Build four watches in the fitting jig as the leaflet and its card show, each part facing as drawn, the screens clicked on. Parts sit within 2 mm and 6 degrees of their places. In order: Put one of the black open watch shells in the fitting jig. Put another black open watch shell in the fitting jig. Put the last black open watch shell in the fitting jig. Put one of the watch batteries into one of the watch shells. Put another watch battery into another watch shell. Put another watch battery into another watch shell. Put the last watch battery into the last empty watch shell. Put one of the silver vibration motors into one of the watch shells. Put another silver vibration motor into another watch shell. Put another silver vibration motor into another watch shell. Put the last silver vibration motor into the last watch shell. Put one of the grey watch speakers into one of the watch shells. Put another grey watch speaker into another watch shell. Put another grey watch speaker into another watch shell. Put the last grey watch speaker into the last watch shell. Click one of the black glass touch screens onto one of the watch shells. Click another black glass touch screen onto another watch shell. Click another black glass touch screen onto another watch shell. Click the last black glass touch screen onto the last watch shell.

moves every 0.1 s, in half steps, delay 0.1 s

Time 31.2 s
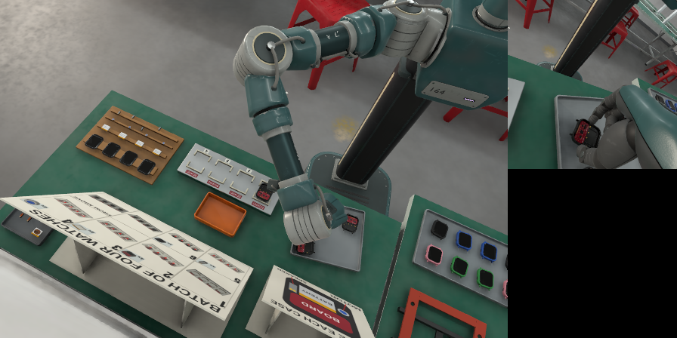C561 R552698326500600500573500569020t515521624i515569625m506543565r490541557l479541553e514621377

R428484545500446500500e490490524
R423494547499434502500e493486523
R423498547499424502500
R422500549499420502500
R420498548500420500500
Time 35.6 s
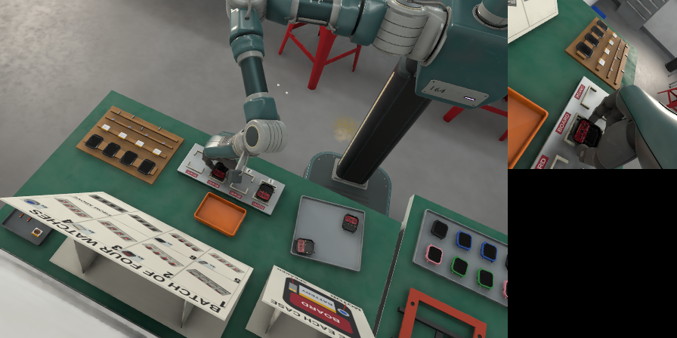C561 R494700358503600497410504544021t515521624i515570625m506545563r490543556l478542551e507626427

hold
hold
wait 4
R504500501
hold
hold
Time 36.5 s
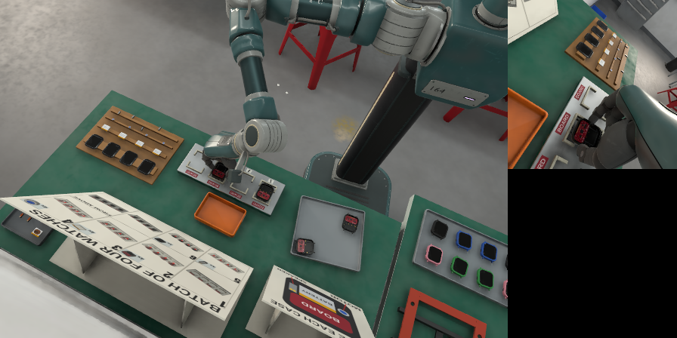C561 R494700358503600497410504544021t515522624i515570625m506545563r490543556l478542551e507626427

hold
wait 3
R504500501
R504502501
R502506501
R502508501
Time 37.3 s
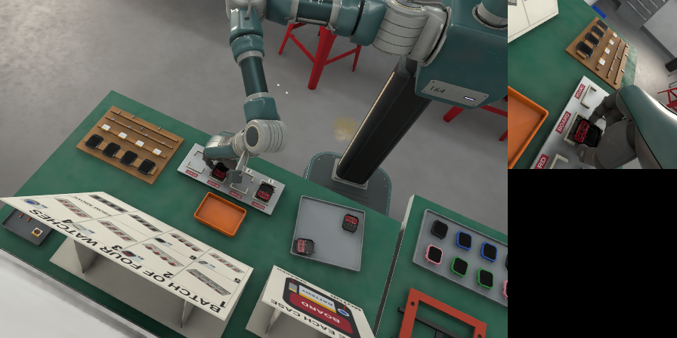C561 R495700358503600497410504544021t515522624i515570625m506545563r490543556l478542551e507626427

R502498501
hold
hold
hold
hold
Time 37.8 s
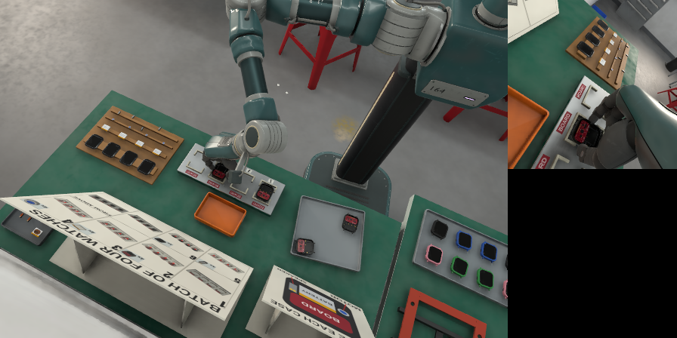C561 R495700358503600497410504544021t515522624i515570626m506545563r490543556l478542551e507626426

hold
R505500504
hold
hold
hold
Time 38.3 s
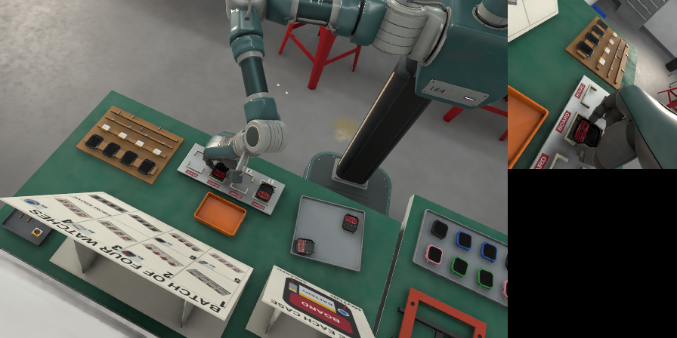C561 R495700358503600497410504544021t516522624i515570626m506545563r490543556l478542551e507626427

hold
R502500501t500504499i500495499
Rt500499500i500499500
Ri500501500
Rt500499500i500502500
Rt500498500i500503500
Rt500497500i500503500
Rt500496500i500507500m500499504r500499504l500499503
Rt500498500i500507500m500499506
Ri500506500m500500506r500498507l501498506
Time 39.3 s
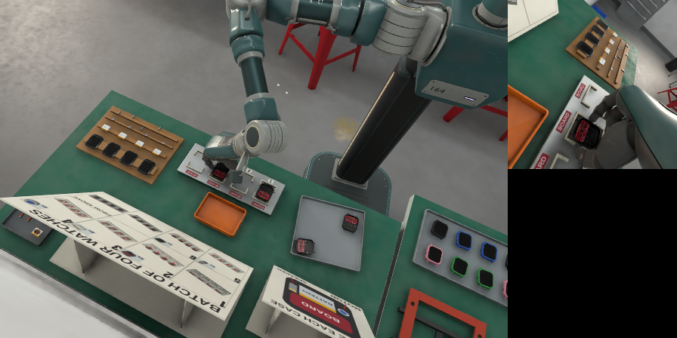C561 R495700358503600497410504544027t515518624i515574625m506545564r490542557l478541551e507626427

Ri500504500m500500506l500499504
R502496501m500500505r500501503l500500503
R502490501m500499504r500500502l500500502
R504482501i500499500r500500502l501499502
R504472501i500497500r500499502l501499502
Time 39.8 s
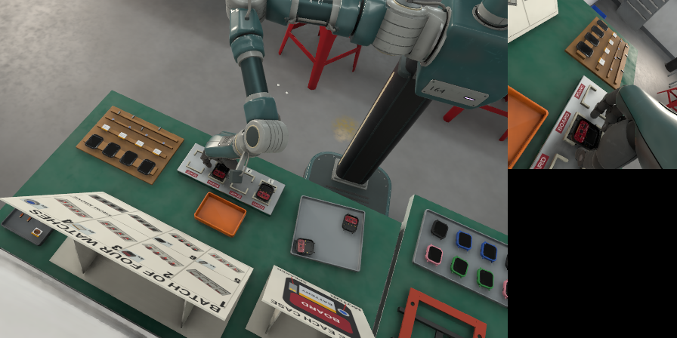C561 R495700358503600497410504544030t515517624i515580625m506544573r490541564l478540557e507626427

R511470497t500501500i500495500
R524474491t500504500
R545480483500498500500t500501500i500498500
R569488473t500503500i500497500
R586494466501498503500t500499500i499500500
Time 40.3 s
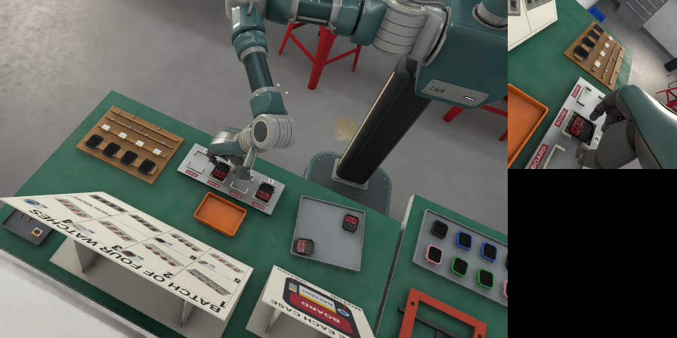C561 R500693356503600497410504543026t515519624i515576625m506543574r490540566l479539559e507625426

R595496463
R602498461502498501500i500501500
R602500461
R602500461501496498500
R602500462
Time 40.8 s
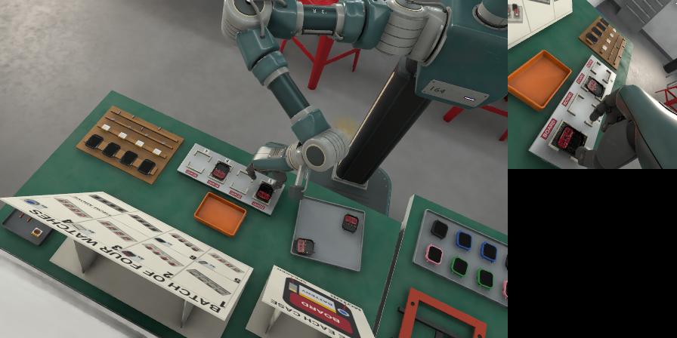C561 R525692346501600498409502542026t515518624i515575625m506543574r490540566l479539559e507621403

R602500461500498500500
R602500461502498501500e539478387
R602500461e552460386
R600498460500498500500e563464392
R595502465500496500500e563484406
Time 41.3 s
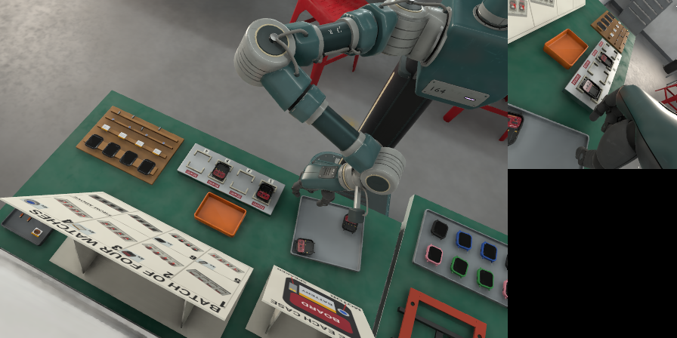C561 R552693336501600499408501540026t515518624i515575625m506543574r490540566l479539559e517616373

R587506468e563486419
R573514474503498499500e561488431
R557518478e550500448
R543522484500498500500
R530518491500498500500
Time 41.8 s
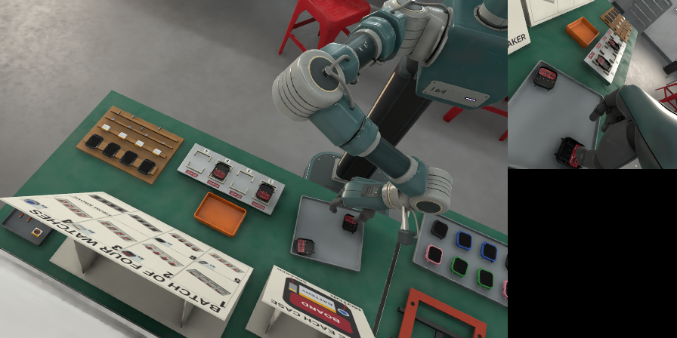C561 R573695327500600500407500538026t515518624i515575625m506543574r490540566l479539559e534612351

R518512495
hold
R504500501
hold
hold
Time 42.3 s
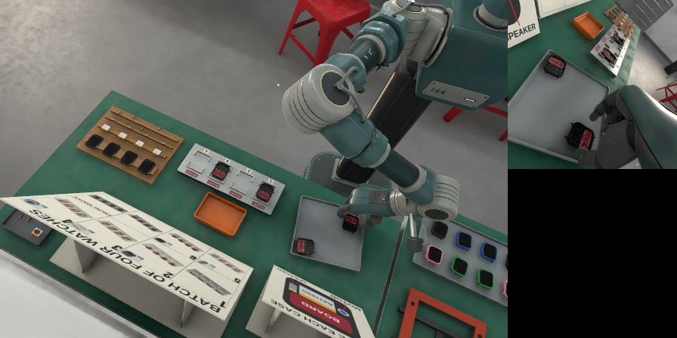C561 R577698326500600500407500537026t515518624i515575625m506543574r490540566l479539559e537615348

R504504499
R507510498500498500500
R505512497
R502510501
R499510502
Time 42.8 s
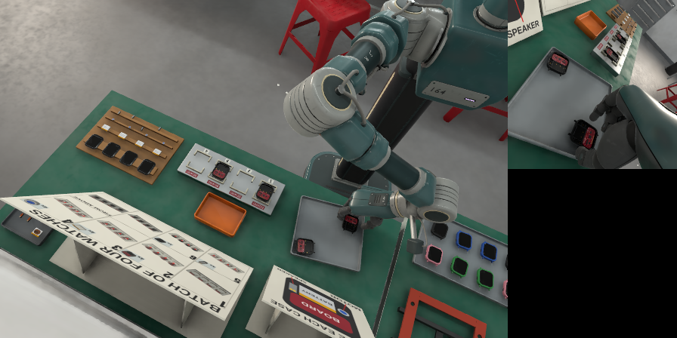C561 R578700325500600500407500536026t515518624i515575625m506543574r490540566l479539559e538616347

R499508504
R499508502
R499506502
hold
hold
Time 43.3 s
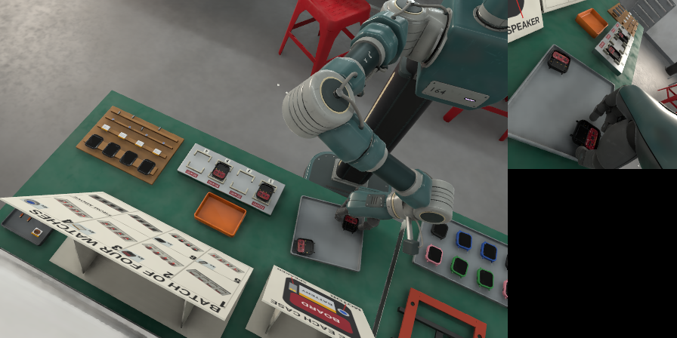C561 R577702325500600500407500536026t515518624i515575625m506543574r490540566l479539559e538617347

R504500501t500502500i500497500
Rt500504500i500495500
Rt500504500i500495500
Rt500504500i500496500
Rt500501500
Rt500505499i501493498m500500499r500500499l500501499
Rt500507499i501491498m500500497r500500497l501500497
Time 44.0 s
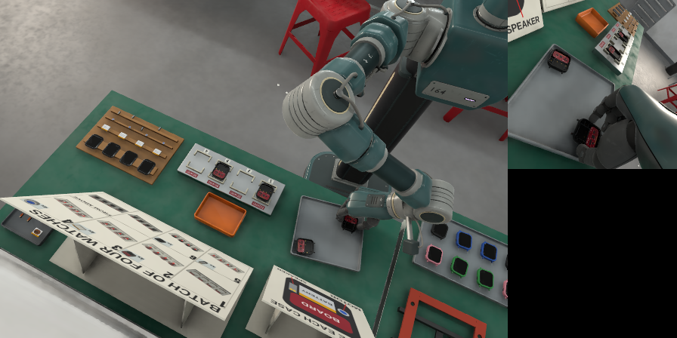C561 R577703325500600500407500536021t516521624i515572626m506543574r490540566l479539559e538617347

Rl501500497
Rt500509499m500500497r500500497l501500497
R502498501m500500497r500500497l501500497
R499490502m500500497
R494482505m500500497r500500497l500500498
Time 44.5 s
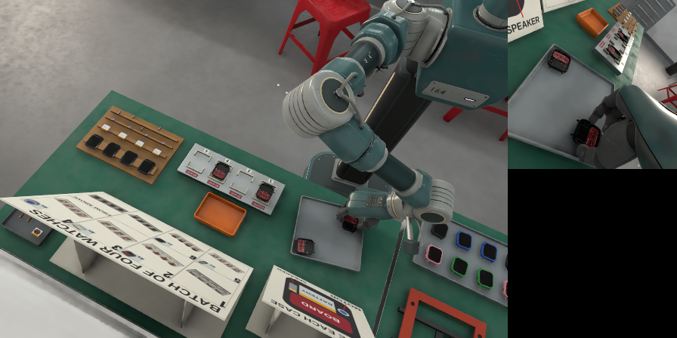C561 R577702325500600500407500536020t515522624i515570625m507543570r490540562l479539555e538617347

R485472508500506500500t501507499i501492499m500500497l500501498
R477466512500516500500t501506499m500500497r500501497
R466468515499530502500t501507499m500500497
R457478518500544500500t501506499i500495499m500501498l500501499
R450486520500560500500t501504499i500497499m500501500r499502500l500501500
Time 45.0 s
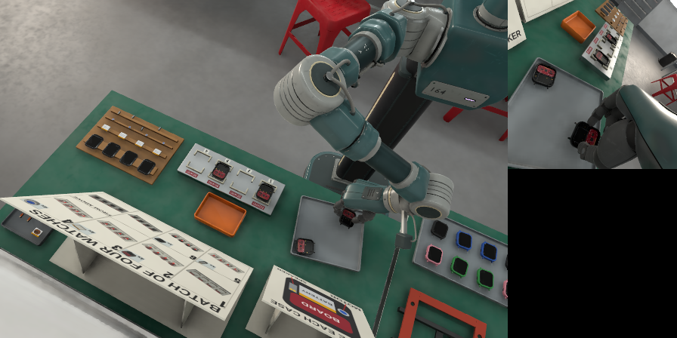C561 R572695328500600500412500547015t515525624i516565625m507543565r490541558l479540552e533613352

R449492522500574500500t501503500i500498500m500501502r499501501l500500501e458502548
R449496522500578500500t501502500i500499500m500500504r500500503l500500502e462506547
R450498520500580500500i500499500m500499504r500499503l500499503e461508553
R449498522500580500500t500501500i500499500m500499504r500499503
R449498522500578500500r500499503l501499503
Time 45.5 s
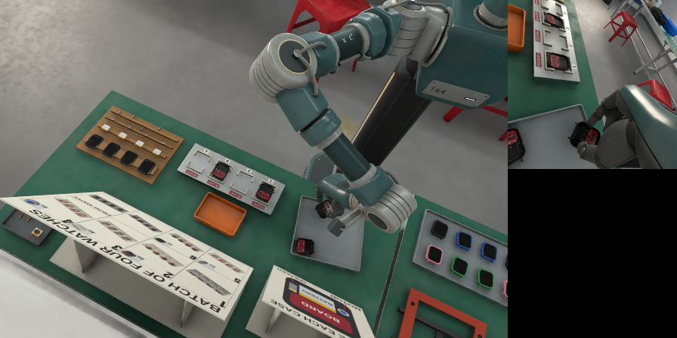C561 R557693333501600499460501592015t515525625i516566625m507544568r490541560l478540554e521614365

R449498522500578500500m500500503
R449498522500578500500t500502500i500498500r500500502
R449500522500578500500l500500501
R449500522498578499500m500500501r500500501e474506578
R449498522498580499500l500500501
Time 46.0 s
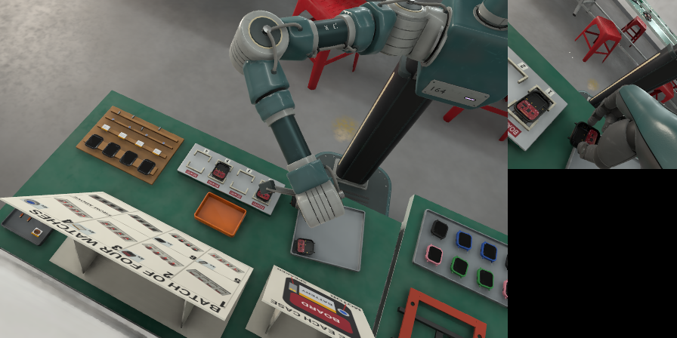C561 R543693338500600499532501595015t515525625i515566626m507543571r490541563l479539557e512618384

R449496522498580499500r500500501
R449498522499578502500
R451500523499578502500m500501501
R452500521497578501500
R454500521497578501500
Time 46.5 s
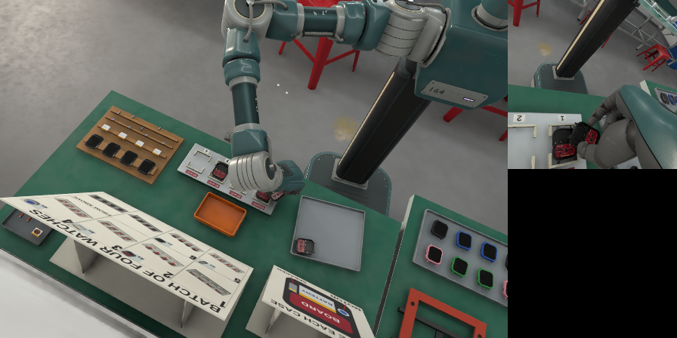C561 R529693344499600498588502547015t515525625i515566626m507543572r490541565l479539558e507621406

R458500520499578502500
R461500519499578502500
R466502515497568501500
R471504514497556501500
R475506513499542502500
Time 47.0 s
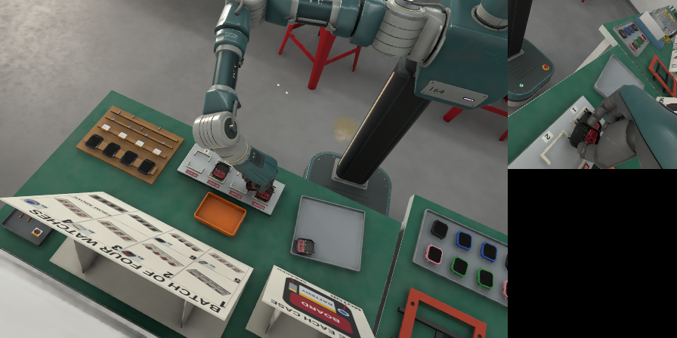C561 R517694348497600498597503478015t515525625i515566626m507544573r490541565l479539558e508627428

R480506511500528500500
R483506507500514500500
R486506506
R492504506
R496502505
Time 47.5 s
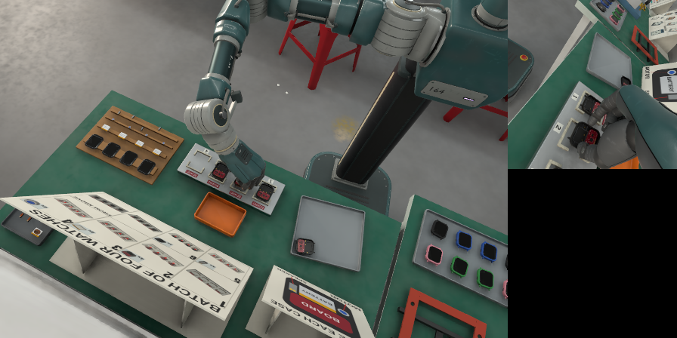C561 R511696351496600499590503456015t515525625i515566626m507544573r490541565l479539558e509628434

R499500504
hold
hold
hold
R504500499499498502500
R507504498
